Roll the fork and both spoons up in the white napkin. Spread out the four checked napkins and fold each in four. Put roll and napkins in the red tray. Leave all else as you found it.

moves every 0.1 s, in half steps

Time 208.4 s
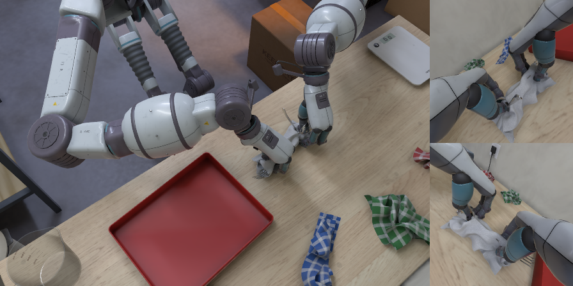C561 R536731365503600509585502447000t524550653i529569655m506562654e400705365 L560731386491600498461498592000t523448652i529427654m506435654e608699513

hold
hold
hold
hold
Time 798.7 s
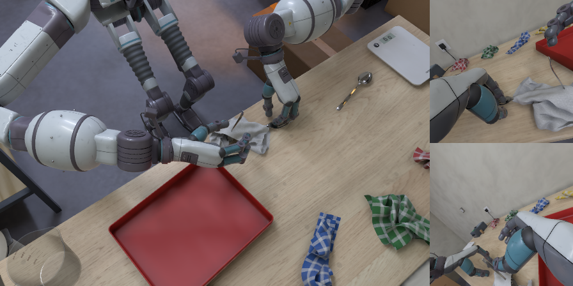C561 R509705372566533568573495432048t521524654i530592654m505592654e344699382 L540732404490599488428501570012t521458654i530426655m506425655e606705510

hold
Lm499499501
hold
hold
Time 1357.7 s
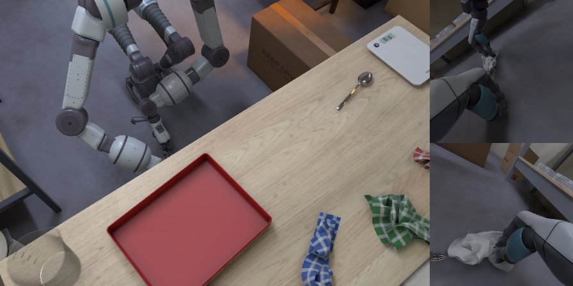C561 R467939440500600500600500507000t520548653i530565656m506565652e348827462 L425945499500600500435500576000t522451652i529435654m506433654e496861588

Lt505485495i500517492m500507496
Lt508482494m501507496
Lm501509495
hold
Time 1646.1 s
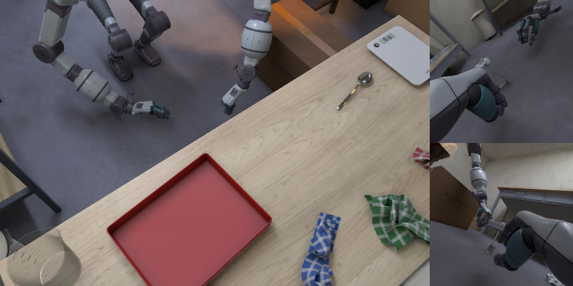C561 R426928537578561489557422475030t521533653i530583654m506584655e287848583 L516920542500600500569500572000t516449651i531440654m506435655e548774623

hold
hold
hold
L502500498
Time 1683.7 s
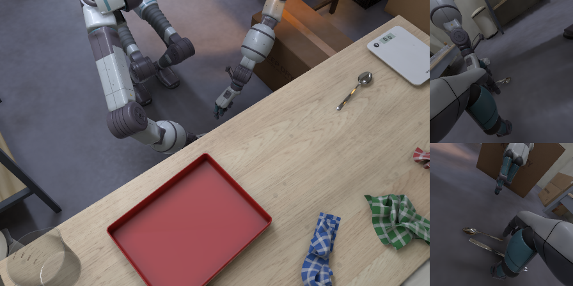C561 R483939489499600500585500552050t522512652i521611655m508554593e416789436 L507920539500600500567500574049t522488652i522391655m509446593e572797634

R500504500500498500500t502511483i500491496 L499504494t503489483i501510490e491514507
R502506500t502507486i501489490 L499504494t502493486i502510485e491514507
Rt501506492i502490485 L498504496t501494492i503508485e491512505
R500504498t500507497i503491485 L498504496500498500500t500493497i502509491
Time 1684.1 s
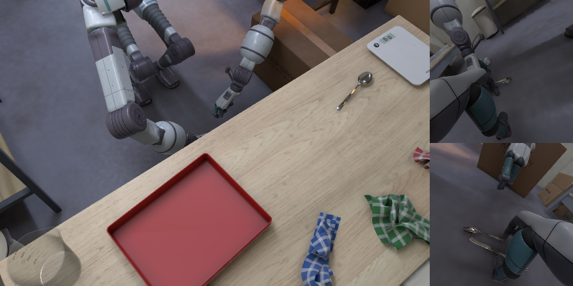C561 R483940490499600500585501553031t524524634i523596645m508554593e415790437 L506921538500600500567500574029t524476634i524406639m509446593e571800636

R500504498500498498500t500509499i502492491 L499504494t500491499i502509496
R500506498t500511500i501491496 L499506494t500492500i501510500
R500504498500498500500t500504500i501491499 L498506496t500495500i501510500
R502504498i501494500 L498504496t500496500i501505500
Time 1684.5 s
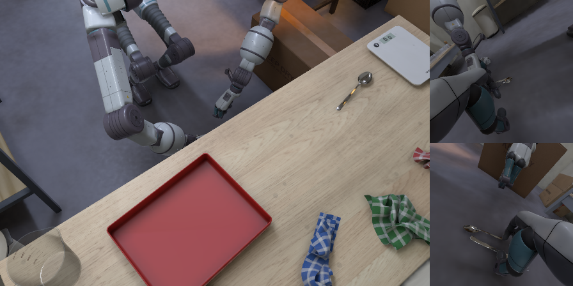C561 R483941489500600500584500554014t524535634i525585635m508554593e412792437 L506922537500600500566500575014t524466633i526419636m509446593e570801635

R502504498i501495500 L498504496t500497500i500501500
R500504500500498500500i500496500 L499504494500498500500t500500498i501505498m500500499
R500504500t500502500i500497500 L499504494t500503500i500502500m500499500e492514503
R500504498t500504500 L498504496t500500501m500500501e491512507
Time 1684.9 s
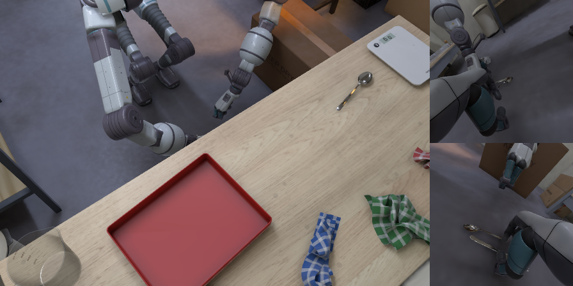C561 R483942489500600500583500555013t524534633i526580635m508554593e411794437 L506923536500600500566500576010t524464633i527423635m509446592e569803635

R500504498t500502499i500498499 L498504496t500497501m500500501e491512507
Rt500500499i500499500 L498504496t500499500i500501500
R500504500500498500500i500499500 Lt500493497i501507497m500500497
Rt501502499i501497499m500500498 L500502496t500499500i500499500m500500499
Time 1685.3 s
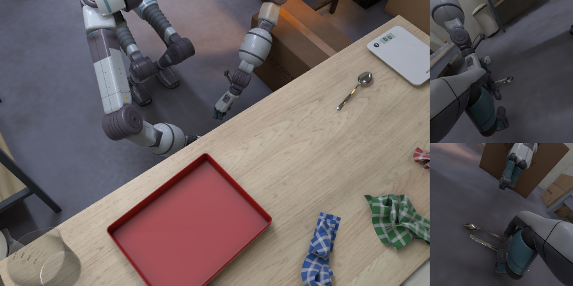C561 R483943489500600500583500556010t524536633i526578635m508554593e410795437 L506924535500600500565500576007t524462633i527425635m509446593e568805636

Rt500500501i500501500m500500501 L498502496t500499501i500498501
R500502500t500501501i500501500m500500501 Lt500501501m500500501
L500502500500498500500m500500501
Rt500501500
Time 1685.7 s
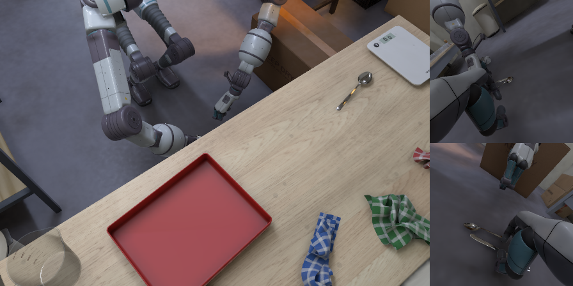C561 R483943489500600500583500556009t524537633i526578635m508554593e410796438 L505924534500600500565500576006t524461633i527423635m509446592e568806635

L500500500
hold
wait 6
R500508500
R500514500
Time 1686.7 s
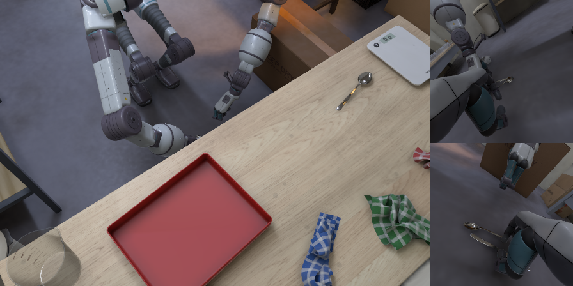C561 R483944489500600500583500556009t524537633i526579635m508554593e409796438 L505924534500600500565500576006t524461633i527423635m509446593e567806636

R500518500
R500518498
R498518500
R500514500 L498500500
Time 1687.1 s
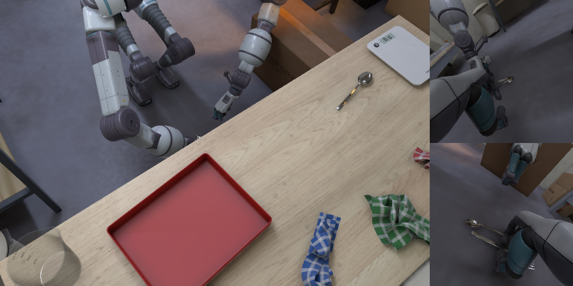C561 R483948488500600500583500556009t524537633i526579635m508554593e407801440 L505924534500600500565500576006t524461633i527423635m509446593e568806636

R500510500
R502506500
R502504502
hold
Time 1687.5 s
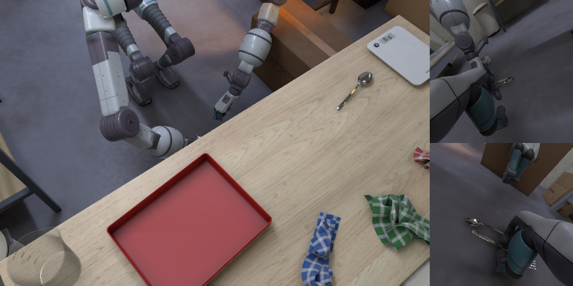C561 R484949489500600500583500556009t524537633i526579635m508554593e406803441 L505924534500600500565500576006t524461633i527423635m509446593e567806636

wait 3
R500502500
hold
R498502500
R500502500
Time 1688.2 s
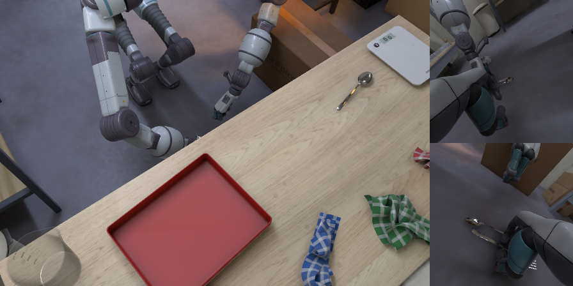C561 R483950489500600500583500556009t524537633i526579635m508554593e406804441 L505924534500600500565500576006t524461633i527423635m509446593e567806636

R500504500
hold
R500502498
R500502498
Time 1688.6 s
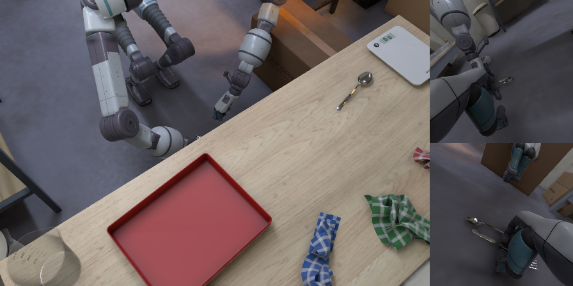C561 R483950489500600500583500556009t524537633i526579635m508554593e405805441 L505924534500600500565500576006t524461633i527423635m509446593e567806636

R500504500
hold
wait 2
Rt500503500i500497500
Rt500505500i500495500
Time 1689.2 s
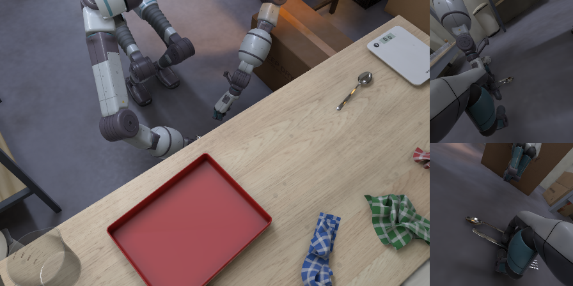C561 R483951489500600500583500556008t524538633i526578635m508554593e405805441 L505924534500600500565500576006t524461633i527423635m509446593e567806636

hold
Rt500503500i501495500
Rt500503500i501495500
Rt500503500i501495500
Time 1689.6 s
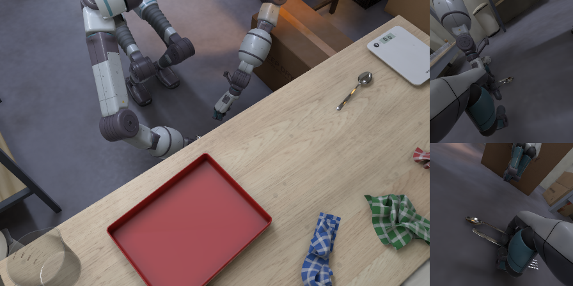C561 R483951489500600500583500556001t524542633i527572635m508554593e405805441 L505924534500600500565500576006t524461633i527423635m509446593e567806636

Rt500504500i500495500
Rt500500499i499500500
Rt500501499i500499499m500500499
R500502500t501503498i501497498m500500496
Rt501504498i501496498
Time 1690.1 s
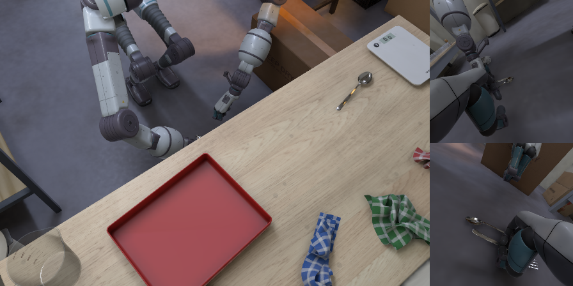C561 R483951489500600500583500556000t524544633i527569635m509555592e405805441 L505924534500600500565500576006t524461633i527423635m509446593e567806636

R500502500t501505498i501495498m500500496
R500504500m500500496
Rm500500496
R498502500t500504499m500500496
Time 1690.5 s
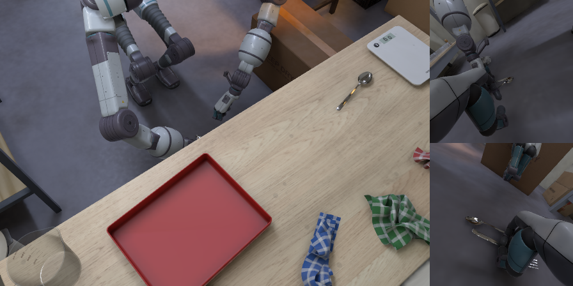C561 R484951489500600500583500556000t525545633i528568635m509555586e404806442 L505924534500600500565500576006t524461633i527423635m509446593e567806636

Rm500500496
hold
R500502500m500500496
hold
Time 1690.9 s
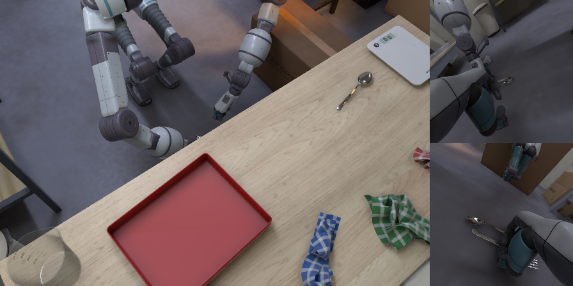C561 R484951488500600500583500556000t524545633i528568635m509555582e404805442 L505924534500600500565500576006t524461633i527423635m509446593e567806636

hold
Rm500501498
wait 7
R500498500
R498494500
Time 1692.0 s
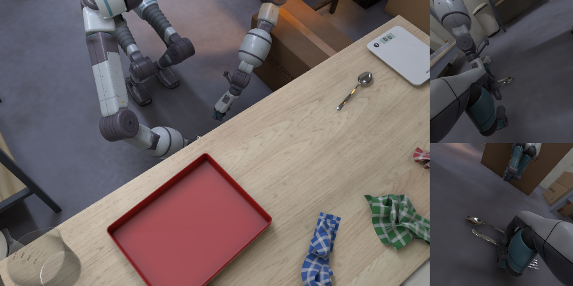C561 R484951488500600500583500556000t524545633i528568635m509556578e405805441 L505924534500600500565500576006t524461633i527423635m509446593e567806636

R500490500
R500486500
R500486500i500498499m500500502
R498484502m500499503
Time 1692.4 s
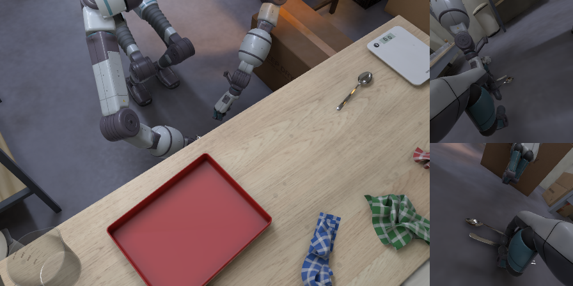C561 R483948489500600500583500556000t524546633i528567635m509556579e406802440 L505924534500600500565500576006t524461633i527423635m509446593e567806636

R500480500m500499503
R500480498t501502499m500500502
R498480500
R498480496
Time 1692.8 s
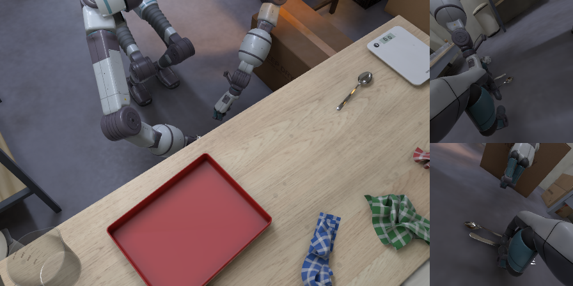C561 R483944488500600500583500556000t524546633i528567635m509555582e409797438 L505924534500600500565500576006t524461633i527423635m509446593e567806636

R497476494
R495474491
R493478491
R495482491
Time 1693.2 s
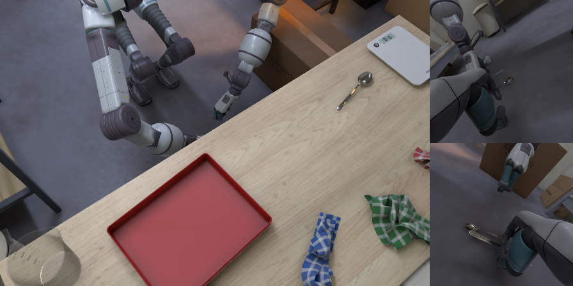C561 R482939487500600500583500556000t524546633i528567635m509555582e409792436 L505924534500600500565500576006t524461633i527423635m509446593e567806636

hold
hold
hold
hold
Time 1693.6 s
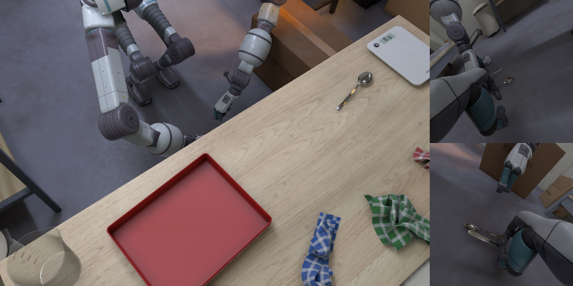C561 R482938486500600500583500556000t524546633i528567635m509555582e409791435 L505924534500600500565500576006t524461633i527423635m509446593e567806636

R491490491500502500500 L496502496
R482480480500506500500 L493506491
R475470471500512498500 L487508487
R469468467500514500500 L484510482e485526493
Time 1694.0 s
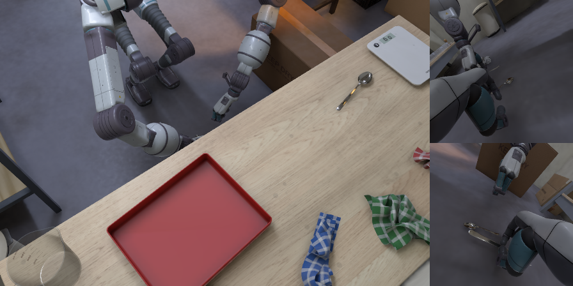C561 R478934482500600500586500551000t524546633i528567635m509555582e406786433 L503926532500600500565500576006t524461633i527423635m509446593e567808634

R465464463500516500500e480450480 L480512478e478536496
R464462460500518500500e470452479 L480514476e477536492
R463464462500520500500e459460482 L480516476e474538494
R465468465500520500500e453468486 L476516474e470542495
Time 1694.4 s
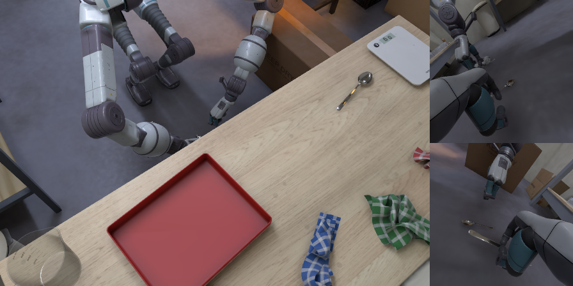C561 R470926474501600500592500539000t524546633i528567635m509555582e399776428 L499929527500600500565500576006t524461633i527423635m509446593e562815633

R467472469500520500500e449476487 L476516474e473540489
R469474469500522500500e447478489 L475516471e476536482
R469474469500524500500e447480491 L471518467e467542483
R467474469500526500500e444482493 L467522465e459550484
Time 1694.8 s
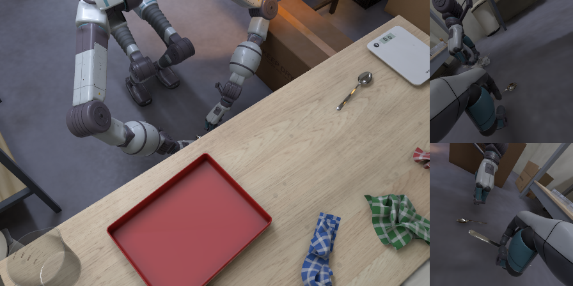C561 R463920468501600500597499523000t524546633i528567635m509555582e388772426 L493933521500600500565500576006t524461633i527423635m509446593e556823630

R467476469500528500500e442484495 L465524463e460548478
R469476471500528500500e440486498 L466524461e464542473
R471478471500528500500e440490500 L468524461e458544474
R470480473500528500500e438494502 L467524463e452548481
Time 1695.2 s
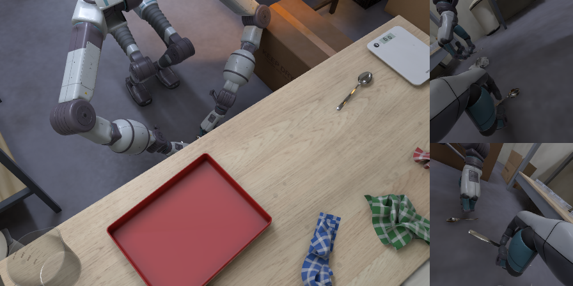C561 R457915461501600500600499502000t524546633i528567635m509555582e375768426 L486938513500600500565500576006t524461633i527423635m509446593e548833625

R472482477500526500500e441498505 L469522467
R478484480500524500500e443502507 L473520469
R483488484500518500500e453506508 L478516476
R487492487500514500500e465506507 L482512482
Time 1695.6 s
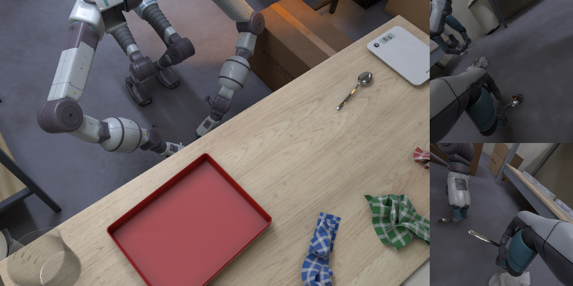C561 R452912458500600500599500487000t524546633i528567635m509555582e364769427 L481942507500600500565500576006t524461633i527423635m509446593e541840620

Re480504504 L491506489
hold
R500500500 L500500500
hold
hold
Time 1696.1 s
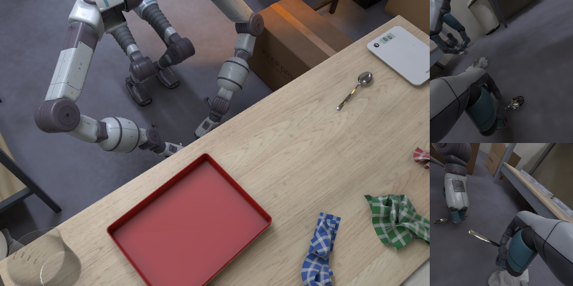C561 R452912457500600500599500485000t524546633i528567635m509555582e361769427 L480942506500600500565500576006t524461633i527423635m509446593e540841619

L500506500
L500514500
L500520500
L500520500
